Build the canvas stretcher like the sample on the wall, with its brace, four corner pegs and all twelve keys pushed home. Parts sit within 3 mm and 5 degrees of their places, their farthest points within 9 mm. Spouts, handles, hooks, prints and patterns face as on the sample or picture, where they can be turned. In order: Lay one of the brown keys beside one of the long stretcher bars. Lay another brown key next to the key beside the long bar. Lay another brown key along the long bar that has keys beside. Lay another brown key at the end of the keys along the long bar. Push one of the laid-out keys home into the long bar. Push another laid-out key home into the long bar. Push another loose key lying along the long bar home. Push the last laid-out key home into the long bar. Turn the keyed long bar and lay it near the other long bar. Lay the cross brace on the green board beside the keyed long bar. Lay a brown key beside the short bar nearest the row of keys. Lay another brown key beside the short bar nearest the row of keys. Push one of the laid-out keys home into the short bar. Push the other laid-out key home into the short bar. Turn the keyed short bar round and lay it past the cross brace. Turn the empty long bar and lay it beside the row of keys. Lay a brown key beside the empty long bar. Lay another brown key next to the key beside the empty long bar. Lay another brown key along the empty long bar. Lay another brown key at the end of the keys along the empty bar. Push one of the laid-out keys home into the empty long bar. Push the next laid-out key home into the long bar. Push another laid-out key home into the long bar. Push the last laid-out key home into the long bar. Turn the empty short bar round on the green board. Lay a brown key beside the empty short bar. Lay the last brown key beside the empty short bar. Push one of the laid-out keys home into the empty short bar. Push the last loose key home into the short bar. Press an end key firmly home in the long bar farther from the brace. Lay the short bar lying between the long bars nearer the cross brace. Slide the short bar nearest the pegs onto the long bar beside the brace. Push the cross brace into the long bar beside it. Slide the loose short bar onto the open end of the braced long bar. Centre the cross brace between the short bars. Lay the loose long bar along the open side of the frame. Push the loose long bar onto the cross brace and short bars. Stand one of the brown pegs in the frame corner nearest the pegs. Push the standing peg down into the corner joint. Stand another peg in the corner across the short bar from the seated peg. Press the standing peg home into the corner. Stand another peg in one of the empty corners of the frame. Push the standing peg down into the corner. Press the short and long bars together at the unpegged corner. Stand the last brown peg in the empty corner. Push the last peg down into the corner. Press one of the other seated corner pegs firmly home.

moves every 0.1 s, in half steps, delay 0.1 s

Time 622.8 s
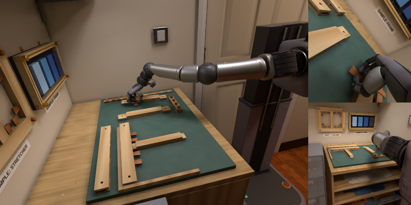C527 R467604451500600497402499482005t514526590i515550591m505537556r492535550e552558418

Rt500502500
Rt500501500i500499500
Rt500499500i500501500
Rt500498500i500503500
Rt500496500i500504500
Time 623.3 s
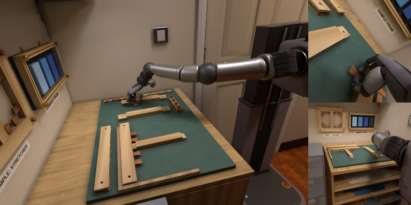C527 R467604451500600497402499482006t514526590i515551591m505537556r492535550e552558418

Rt500494500i499508500m500500503r500499503
Rm500500505r500499504
Rr500499504
R504496499t500499500m500500503r500500503
R504488499m500500502
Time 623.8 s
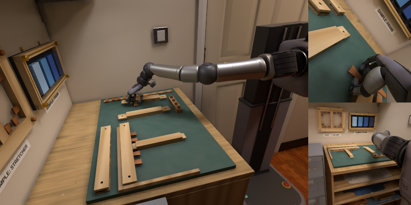C527 R467604451500600497402499482016t514520590i514559591m505537560r492533554e552558418

R503478497
R501464499r500500501
R501454499
R503448497
R504450499
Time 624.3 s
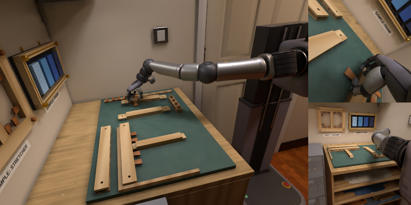C527 R467598451500600497402499482016t514520590i514559591m505537562r492534555e552556418

R503464497
hold
hold
hold
hold
B497497500
